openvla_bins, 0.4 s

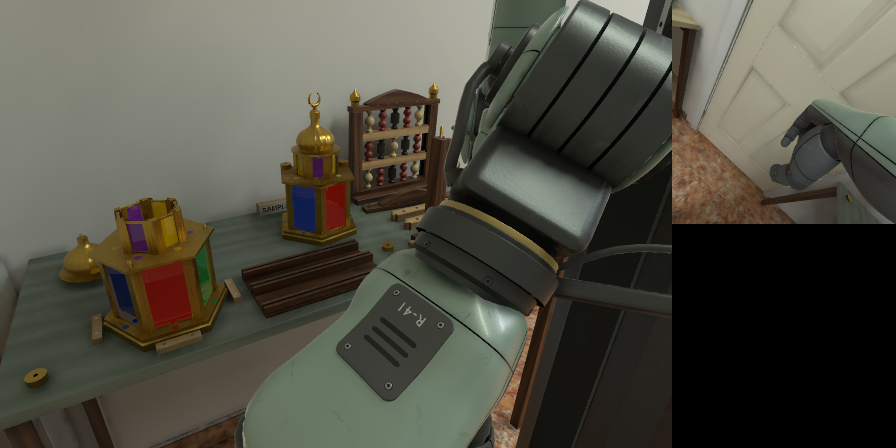R 8 181 208, -10 89 45, -78 21 -58, 20, tips 19 29 149, 20 84 150, 8 52 90, -13 49 80. Base. Camera 423, -1 -90 -43

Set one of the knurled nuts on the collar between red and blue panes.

98 102 139 128 130 129 43 128 128 128 128 128 128 128 128 128 128 128 128 128 128 128
